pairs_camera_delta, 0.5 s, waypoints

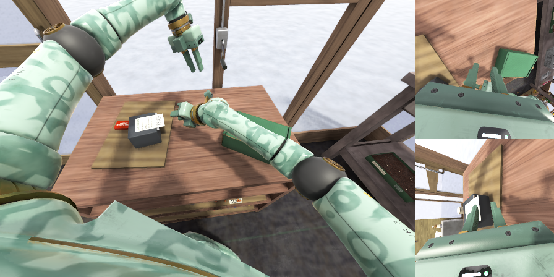R -124 -91 559, -73 -7 68, 65 25 72, 28. L -43 -270 530, 33 62 71, 83 16 -53, 28. Base. Camera 501, 0 -61 -80

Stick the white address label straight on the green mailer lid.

R: position x=-27 y=-1 z=+4 rotation rx=+0.0 ry=-1.5 rz=+7.4 | L: position x=+0 y=+0 z=+0 | base forward=+0 left=+0 turn_left=+0.0
